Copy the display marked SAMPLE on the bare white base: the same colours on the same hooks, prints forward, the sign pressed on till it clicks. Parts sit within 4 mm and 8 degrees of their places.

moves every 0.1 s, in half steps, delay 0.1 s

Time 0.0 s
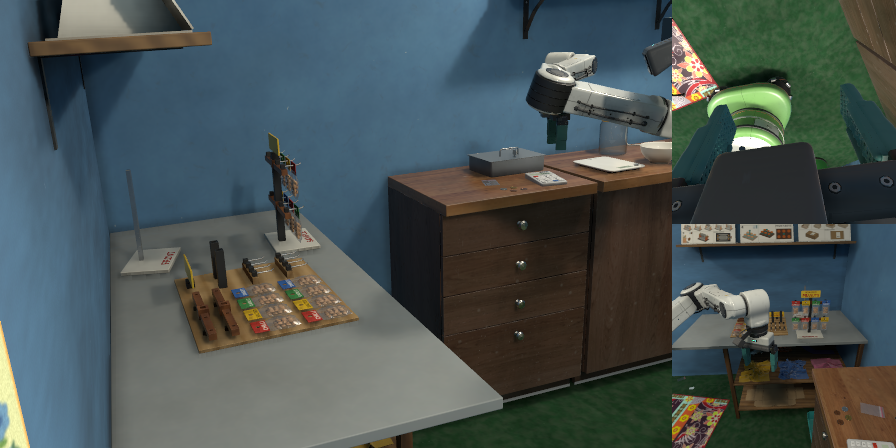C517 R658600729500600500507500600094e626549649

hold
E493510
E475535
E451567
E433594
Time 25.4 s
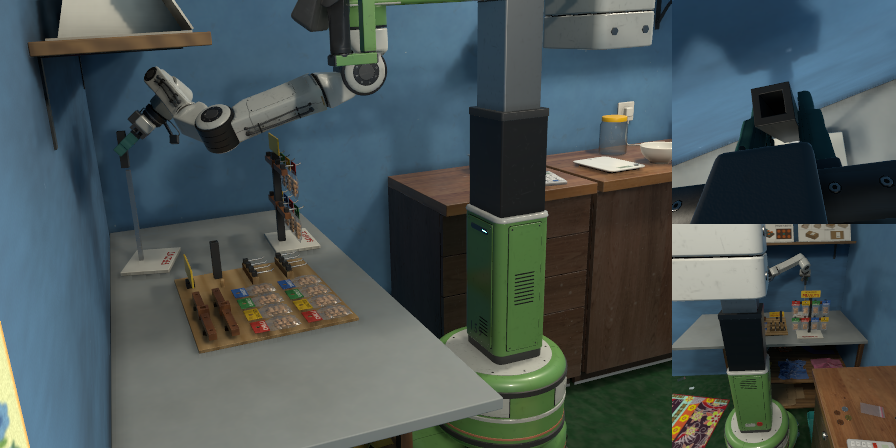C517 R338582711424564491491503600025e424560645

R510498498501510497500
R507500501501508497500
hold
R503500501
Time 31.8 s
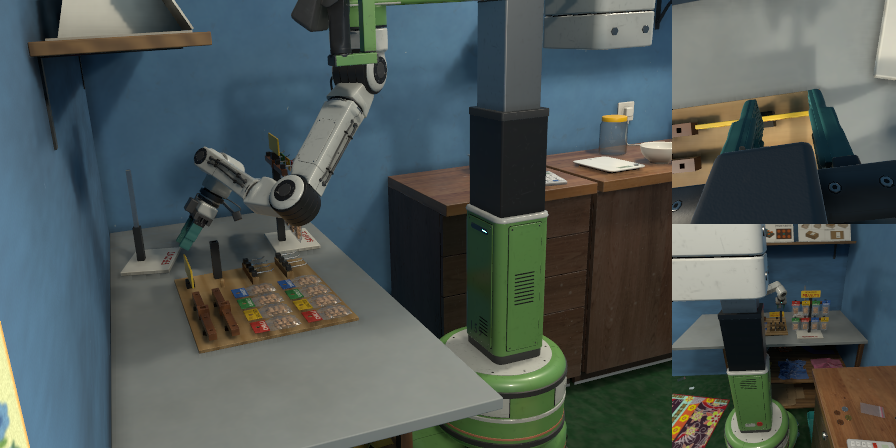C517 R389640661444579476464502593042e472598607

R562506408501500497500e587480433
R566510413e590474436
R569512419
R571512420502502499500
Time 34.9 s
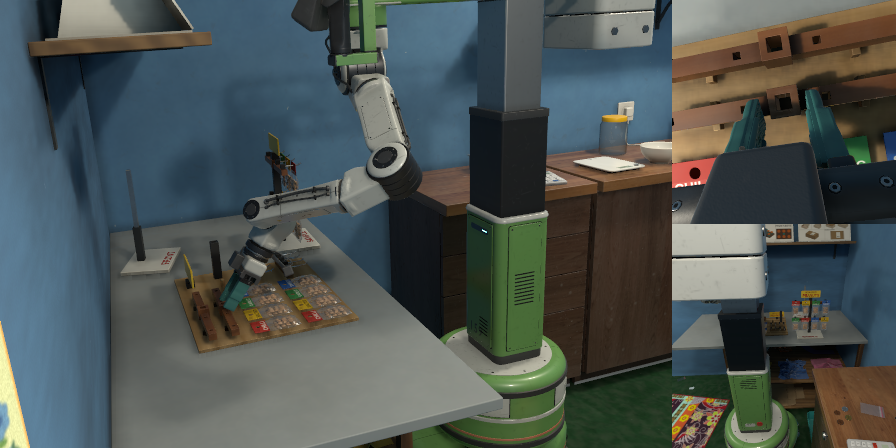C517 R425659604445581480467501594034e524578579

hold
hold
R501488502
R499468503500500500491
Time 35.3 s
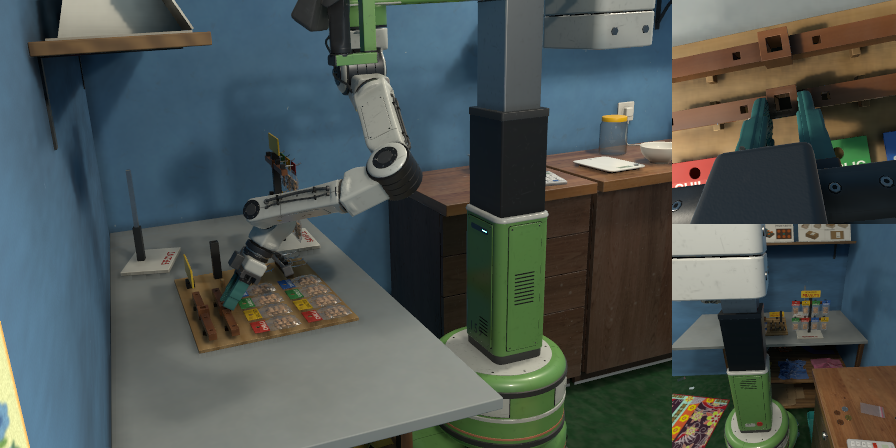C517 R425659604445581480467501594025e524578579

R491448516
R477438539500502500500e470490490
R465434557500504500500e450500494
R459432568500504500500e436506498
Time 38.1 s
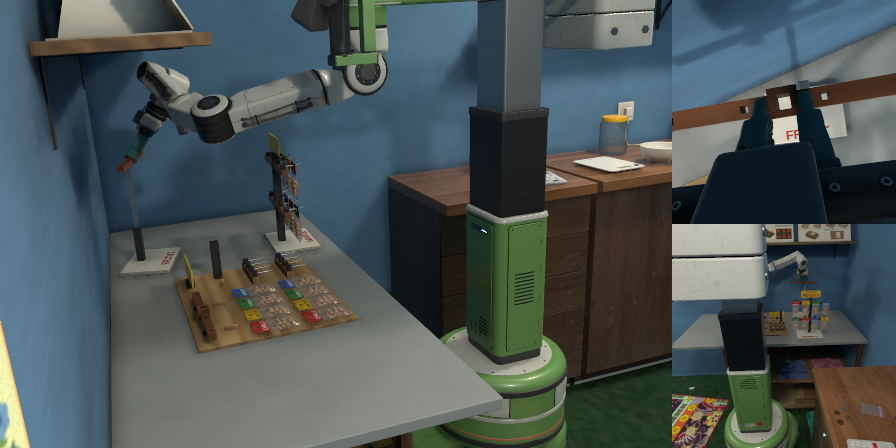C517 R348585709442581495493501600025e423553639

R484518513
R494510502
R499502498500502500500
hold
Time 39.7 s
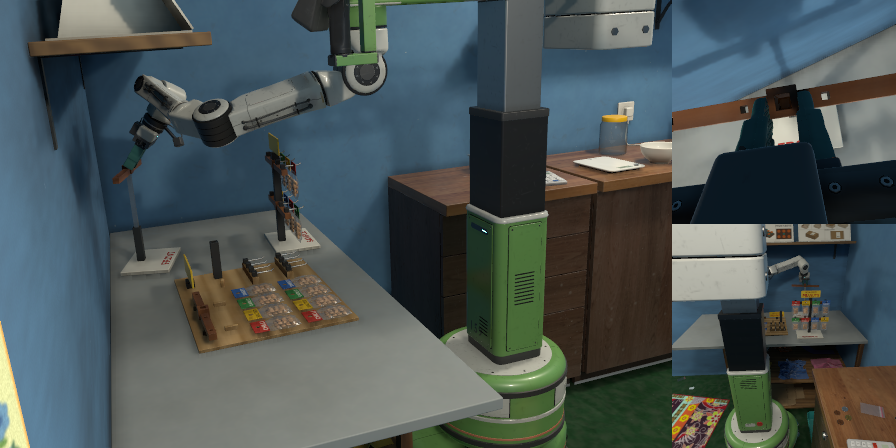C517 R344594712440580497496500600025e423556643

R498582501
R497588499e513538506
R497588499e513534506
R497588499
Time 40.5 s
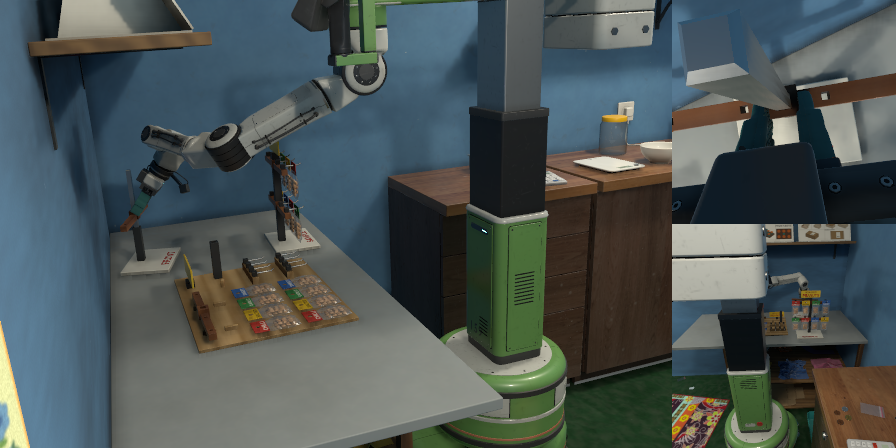C517 R344628712440580497496500600025e429572647

R497528499
R497516499499500503500
hold
hold
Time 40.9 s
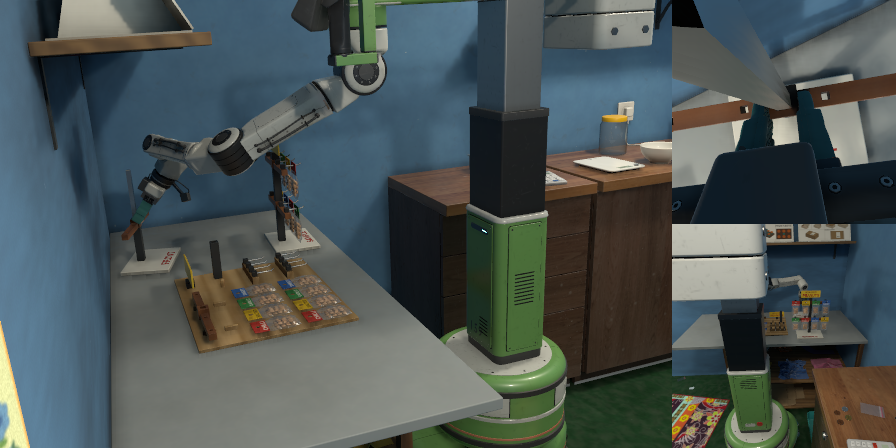C517 R344633712440580497496501600025e430575648

R497498499500500500513
hold
hold
hold
hold
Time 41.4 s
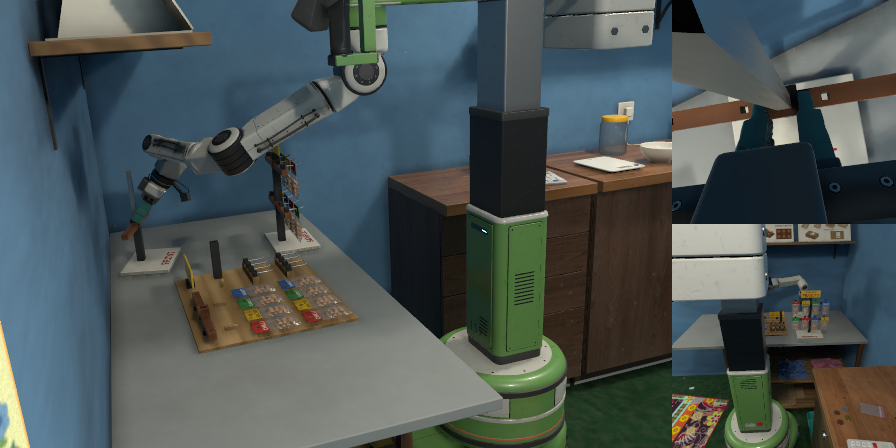C517 R344633712440580497496501600025e430575648

hold
R503496501
R513482501e498492486
R527468498
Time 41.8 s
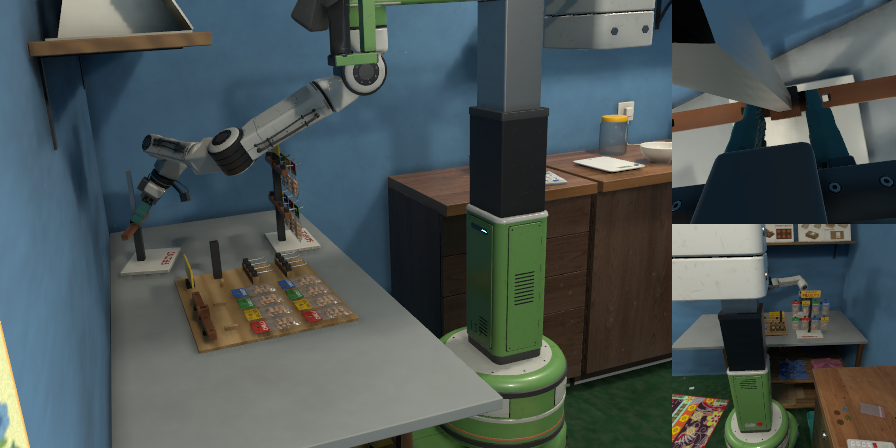C517 R344633712440580497496501600038e430575648

R546464490500498500500
R562470484500496500500
R579480472500494500500
R593492463500492500500e531522438
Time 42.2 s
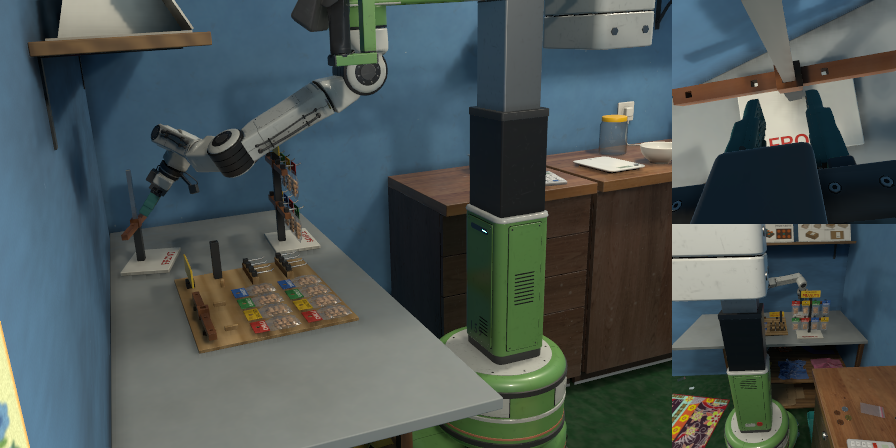C517 R353626710440580496495500600038e431575640

R599500456499492498500e536524438
R601506455499492498500e540528443
R601512455501490497500e543530446
R598516454501490497500
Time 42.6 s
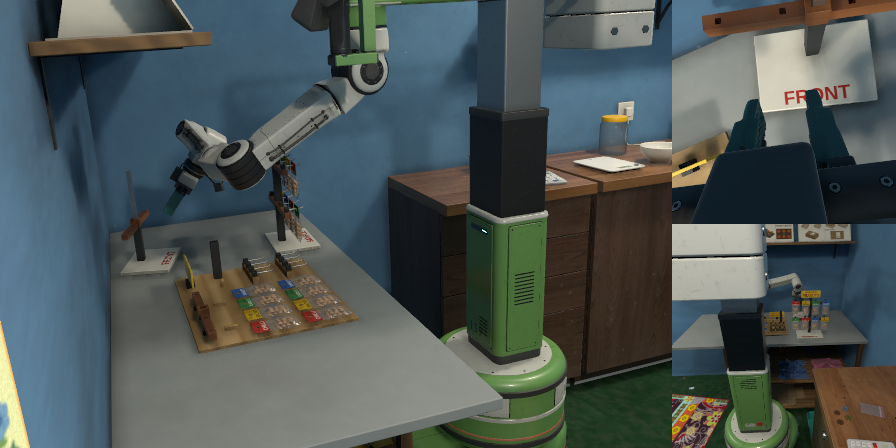C517 R373626701440580493489500599038e439581627

R595522453500490496500
R596528455500490494500
R596532455500490494500e554526457
R593536454499492496500e556520456
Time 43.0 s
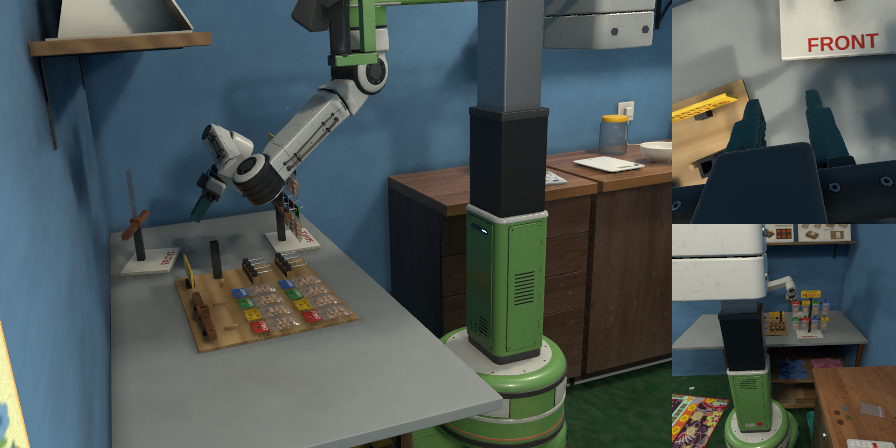C517 R394630691442581490482499598038e450588617

R593540452499492496500e557518455
R590538451500492494500e559514455
R588536445500490494500e560508452
R586532441500490496500e562498449
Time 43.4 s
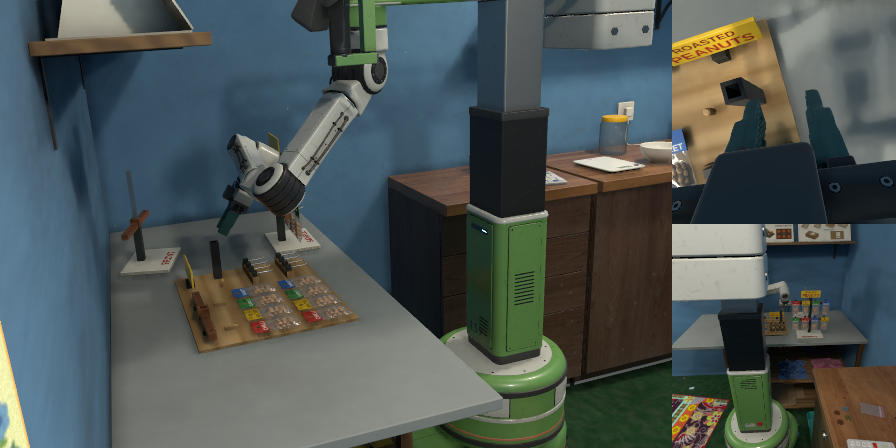C517 R413638681445583487477500597038e463591607

R584530436500490496500e564490444
R581528433500492494500e563482442
R572526432500492494500e559474444
R561526437500492496500e554472448
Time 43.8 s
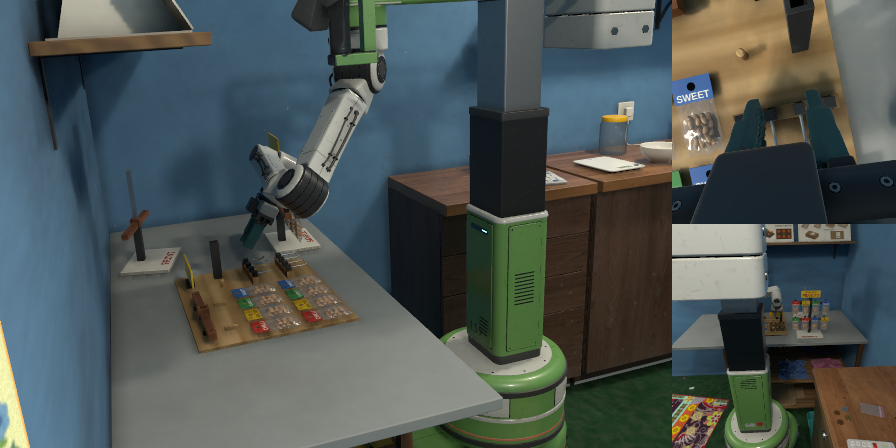C517 R431645668449584484471500596038e476589595

R533528454500494496500
R507530474
R496520489
hold
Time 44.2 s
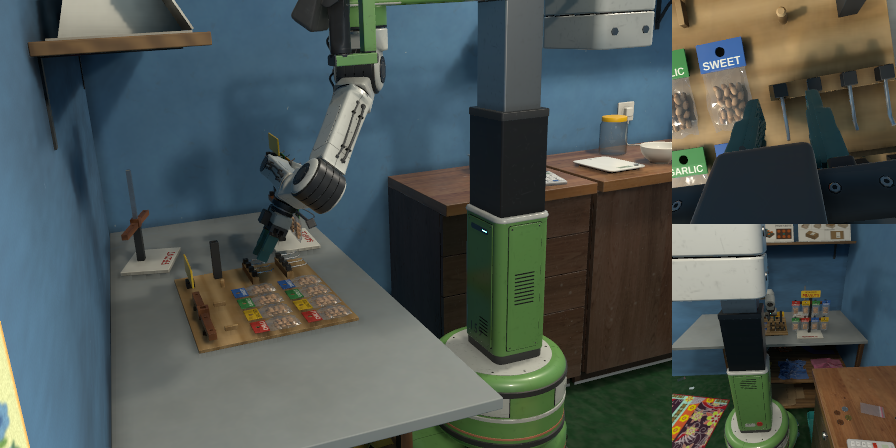C517 R439651658452586482467501594038e484585588

hold
hold
hold
R500500500500500500486
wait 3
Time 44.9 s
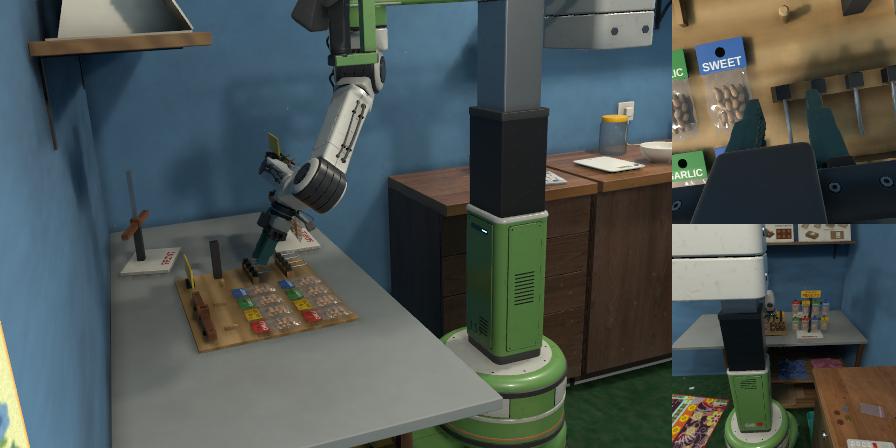C517 R438652657452586482467501594038e485585587

hold
hold
R500502500
R492514497
R484528491501500502500
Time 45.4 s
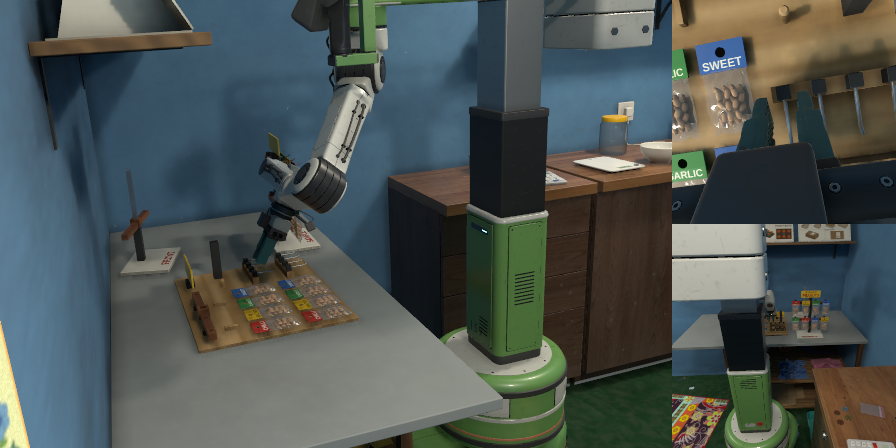C517 R438652657452586482467501594024e485585587

R481534490
R484532493
R490518497
hold
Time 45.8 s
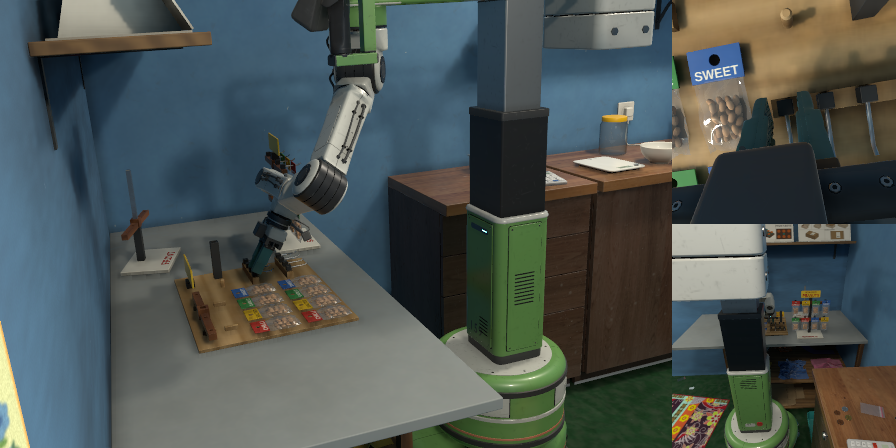C517 R435658656451585482467501594024e485586588

hold
R500500500500500500484
hold
hold
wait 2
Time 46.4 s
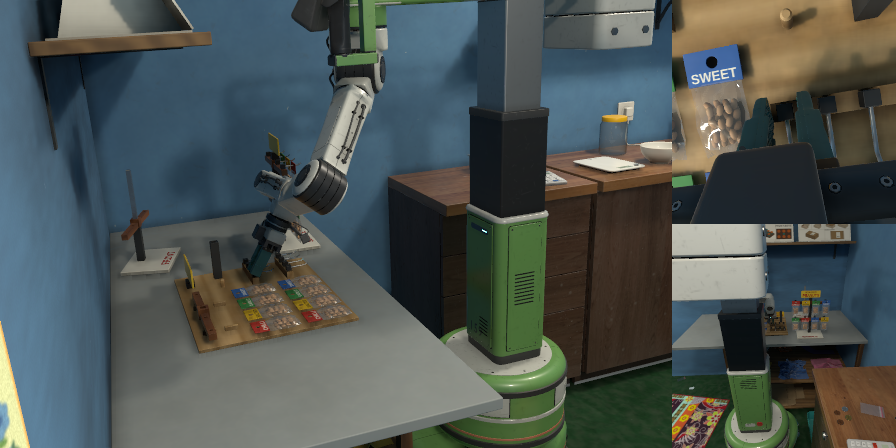C517 R434659655451585482467500594018e485586588

hold
R500496500
R500478500
R494458500
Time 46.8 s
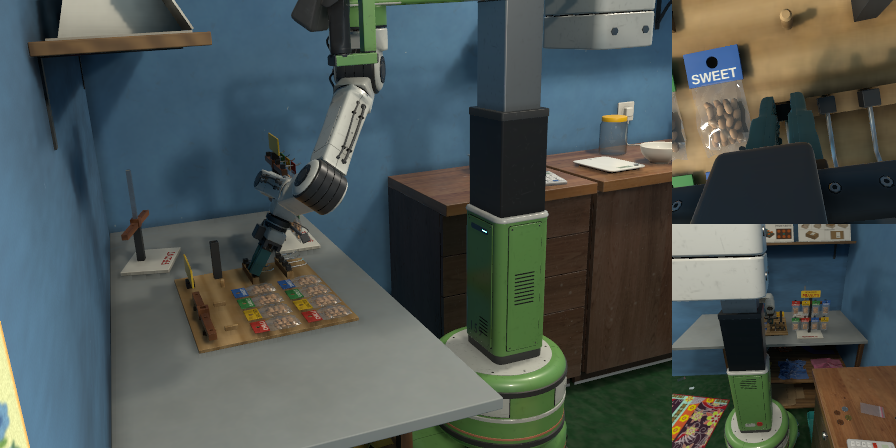C517 R434658655451585482467500594013e485586588

R470446499501500497500e474478495
R439442499500502496500
R421440502499504492500
R413438503499506492500
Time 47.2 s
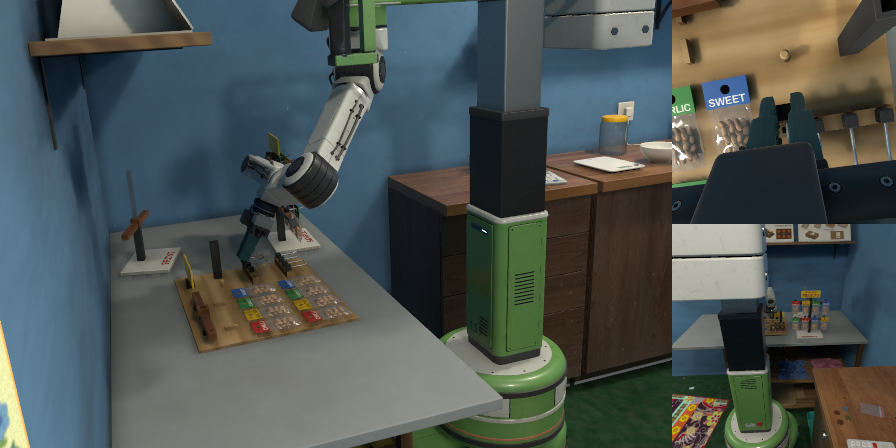C517 R426647655454587483468501595013e480582587

R406442508501506493500e436468513
R402448514502506495500e433470521
R399456523501506497500e430474530
R400462530501506497500e429476537
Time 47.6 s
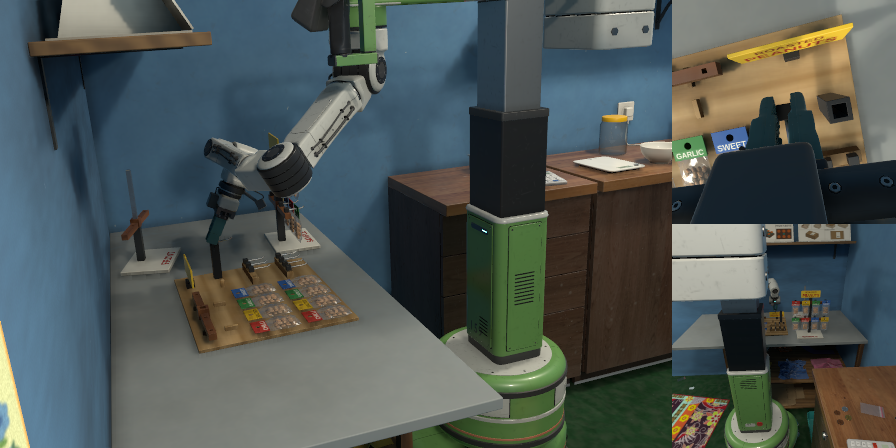C517 R406635658458589485472503596013e467576590

R400470536501506497500e430480545
R401476542500506500500e432482551
R401480549501506502500e434482557
R403484554501508502500e437482562
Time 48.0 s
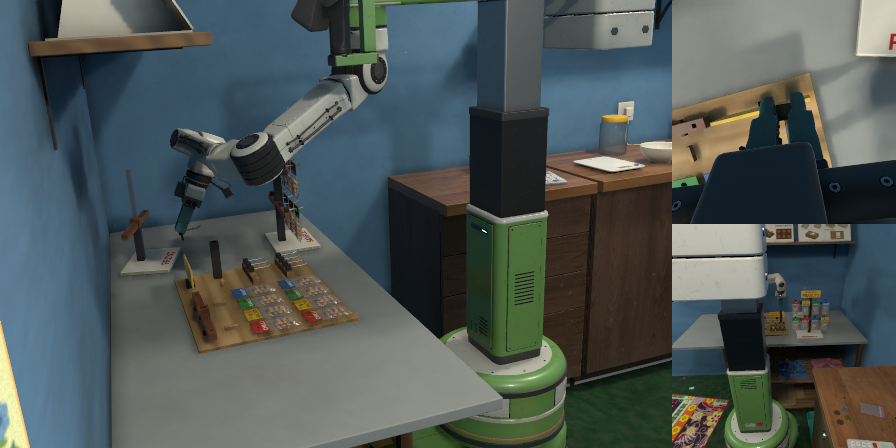C517 R384629666459590487476503597013e451571600

R407484559501510504500e439482568
R410482564500510504500e442480571
R414480569500510506500e446480576
R418480576499512509500e452480578
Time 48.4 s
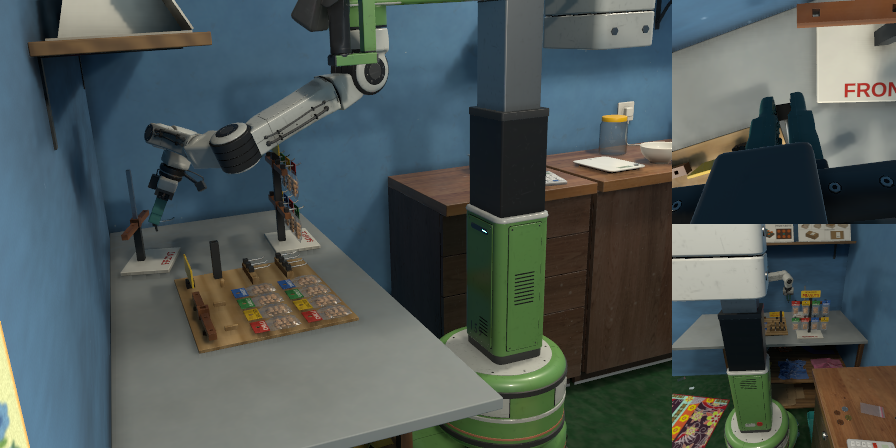C517 R364625679457590490482502598013e438567614

R423478581499514509500e456478578
R427480581499514509500e461480580
R439486572499512509500e472486574
R453496560501510508500e481490559
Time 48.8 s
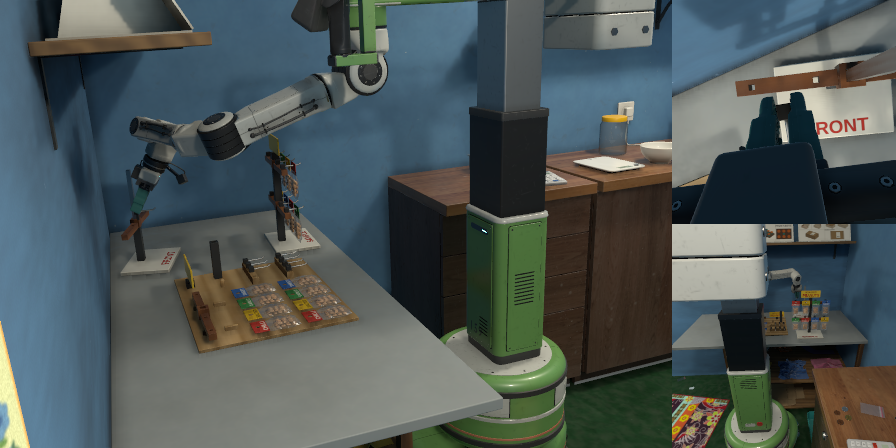C517 R348621696451587494491502600013e428563632

R473514535500506506500
R487528512
R498522501
R500508500
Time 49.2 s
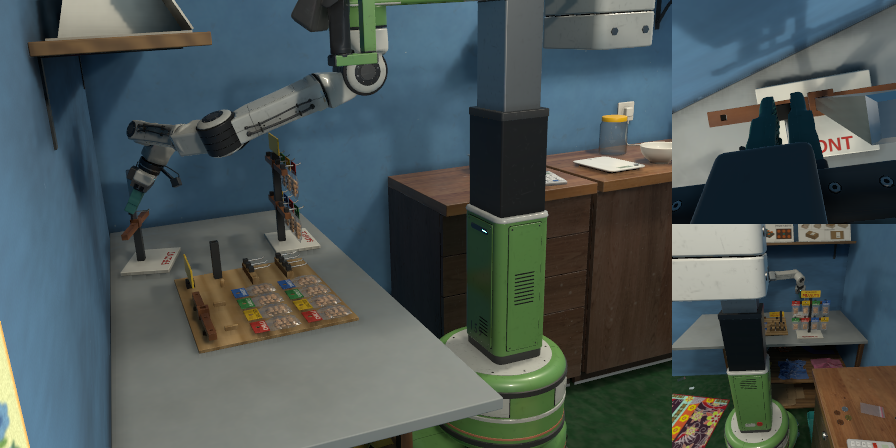C517 R343625702449586496495501600013e425562641

hold
hold
R499506498
R499512498
R499514498
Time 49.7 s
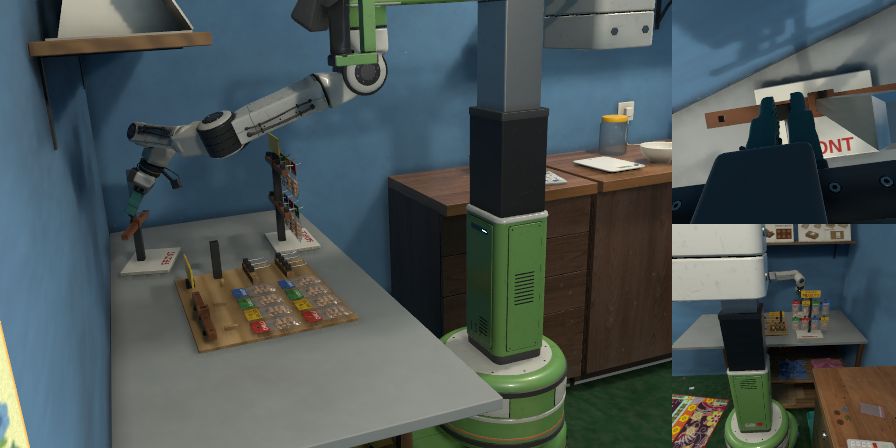C517 R342625703448586496495501600013e426563642

R500512500
R500514500500502500500
R500518500
R502520499502502499500
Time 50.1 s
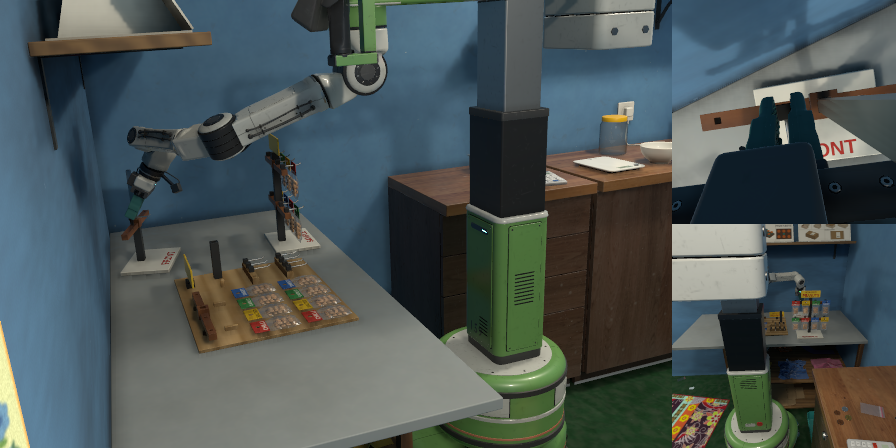C517 R342628702448586497495501600013e426565642

R502518499
R499510498
hold
hold
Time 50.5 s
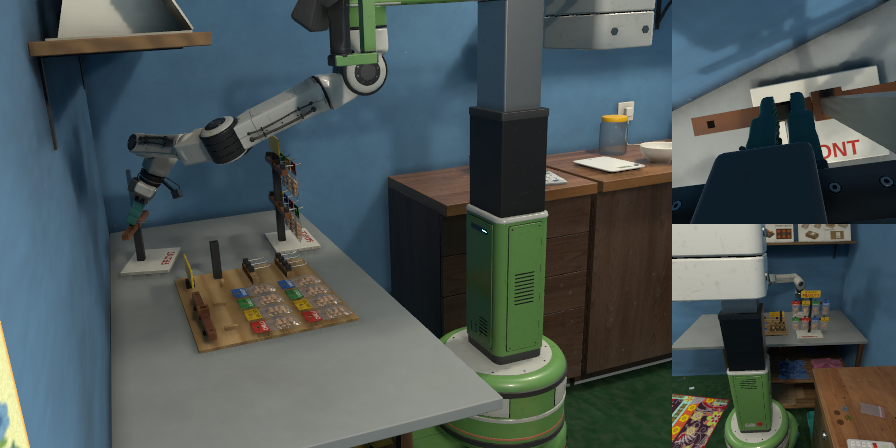C517 R342632702449586498496500600013e427567642

R500500500500500500511
hold
hold
hold
hold
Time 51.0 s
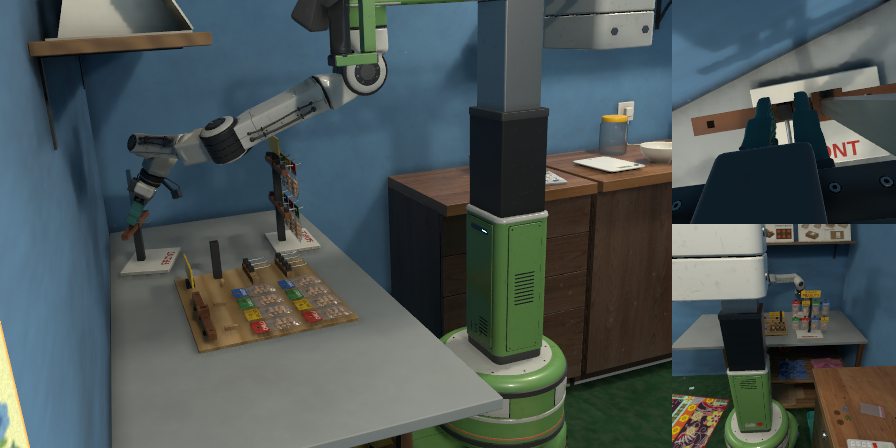C517 R342632702449586498496500600023e427567642

hold
R503496501
R511480500
R523466497
R547466488500498500500e506490457
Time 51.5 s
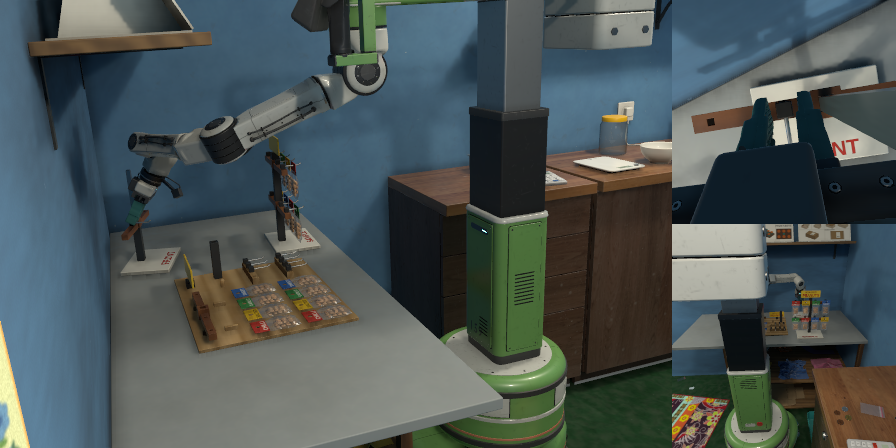C517 R343631702449586498496500600024e427566641

R569474479500494500500e515496440
R589482469500492500500e523506433
R599490462499490498500e531514432
R602496459499490498500e535516436
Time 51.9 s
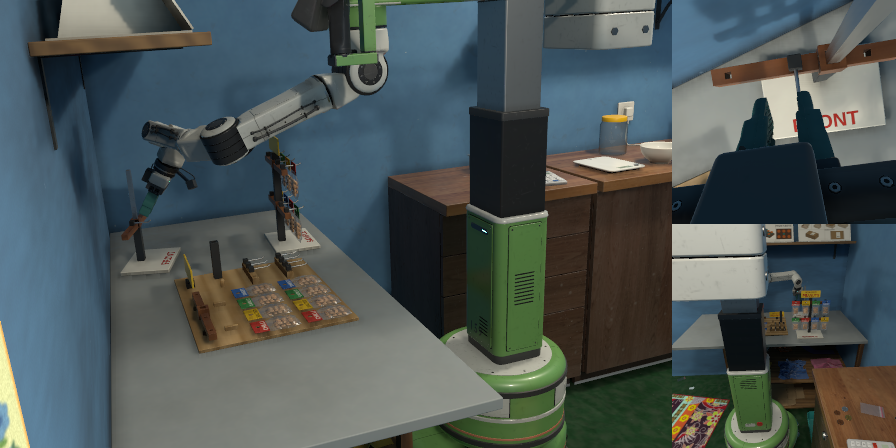C517 R357625698448586496493500600024e430566630

R603504461499490498500e537518442
R603512461499488498500e539524448
R603518461500488500500e541526451
R601526462500488500500e543528457
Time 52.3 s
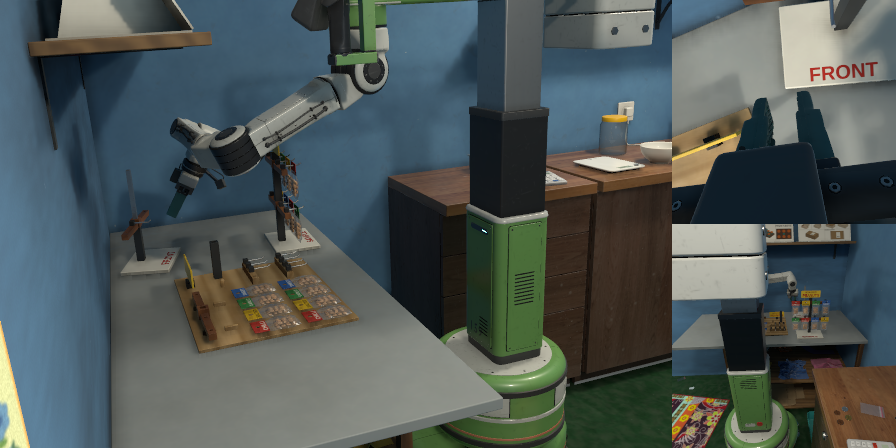C517 R378625690449586492485500599024e438570617

R601532462499488498500e545530462
R599536462499488498500e549532465
R599538462497490499500e550530465
R597538463497490499500e551528466
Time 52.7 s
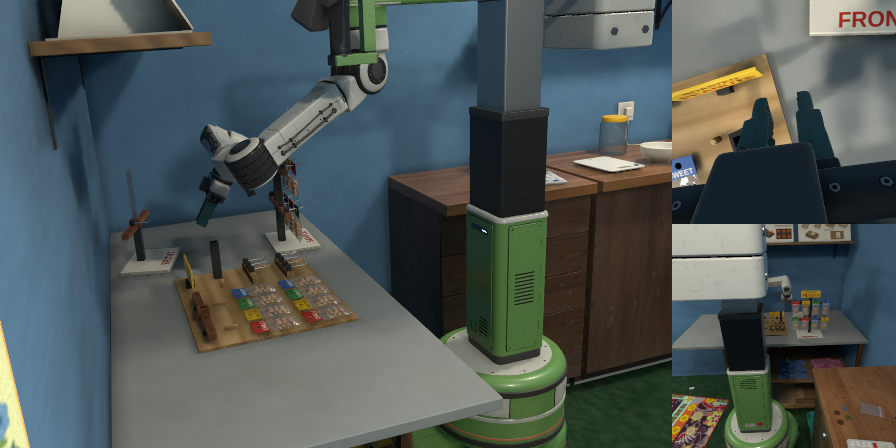C517 R400632681450586488477500597024e448576607

R597538463500490500500e551524466
R597538463500492500500e554522468
R595540464499492498500e552518468
R590540466499492498500e547514472
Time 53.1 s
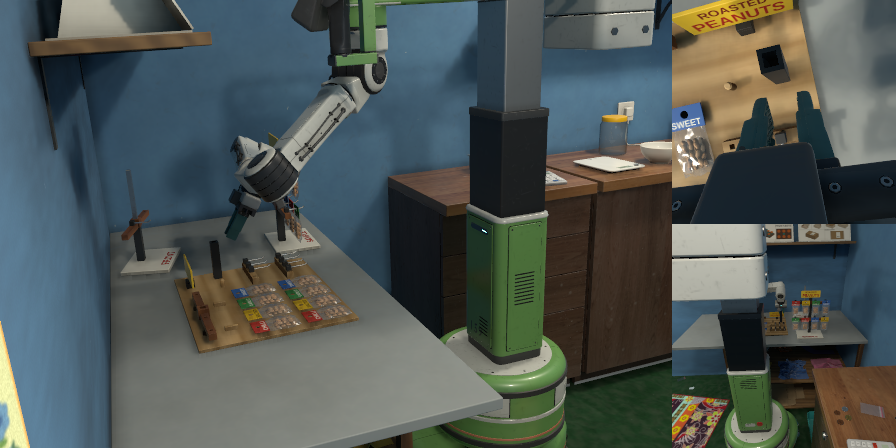C517 R420640673450585485471500596024e460582600

R578542469
R544540476500496500500
R513534484
R499522492
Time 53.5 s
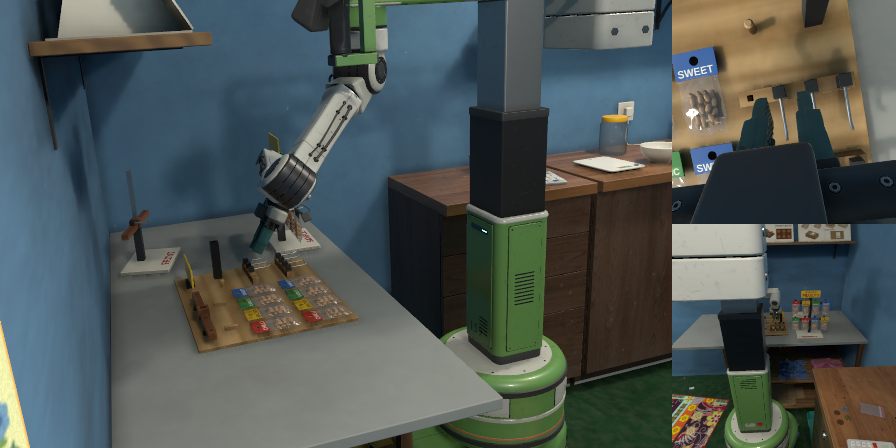C517 R436648667451585483467500594024e469584595

hold
hold
hold
hold
R490516497
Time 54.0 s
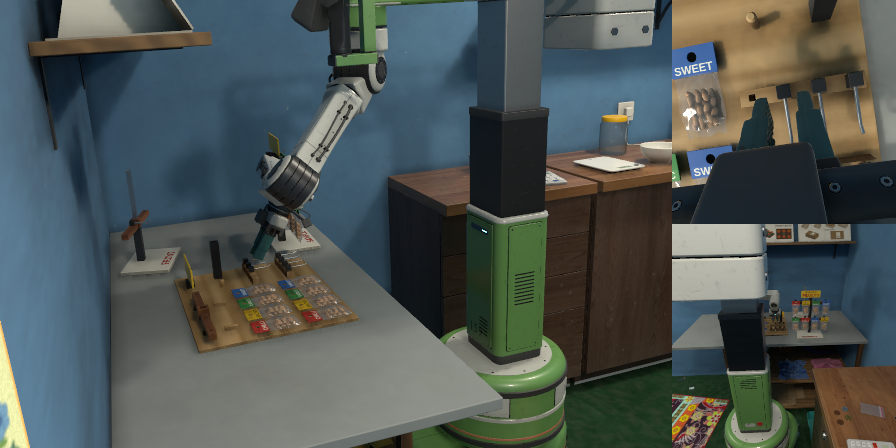C517 R436651666451585482467501594024e470584594

R482532492
R479536491
R482530492
R490518496
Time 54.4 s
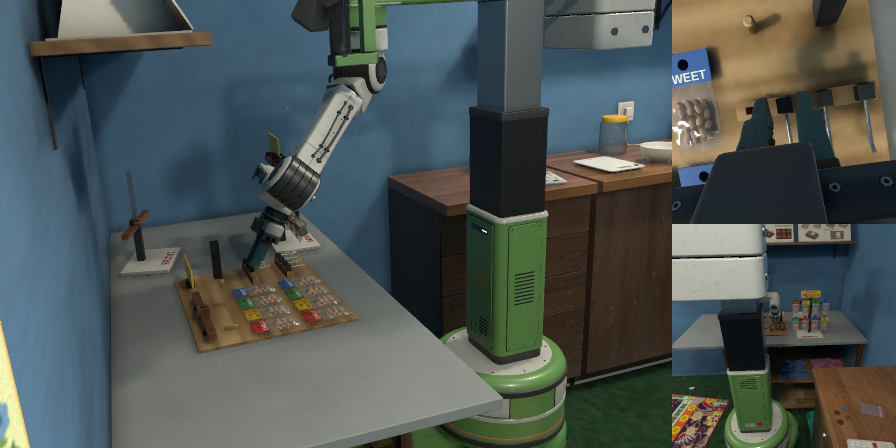C517 R432658664451585482466501594024e470585595

hold
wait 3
R500498500500500500484
hold
hold
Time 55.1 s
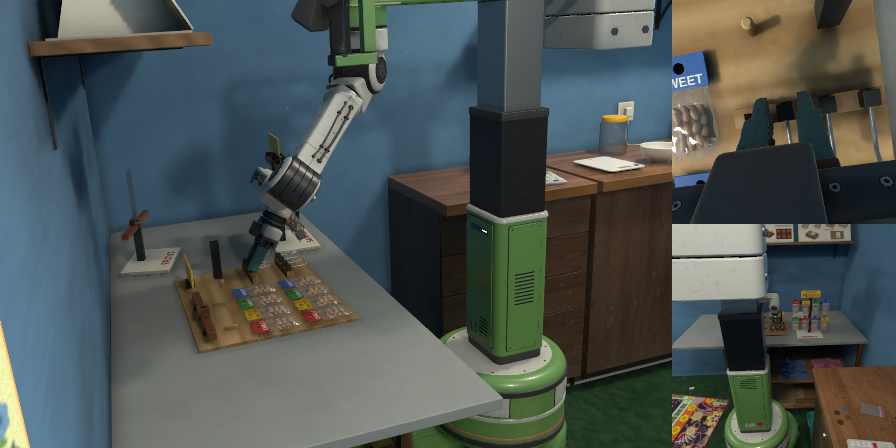C517 R431659664451586482467501594024e470585595

hold
hold
hold
R501496502
R501478502e489490500
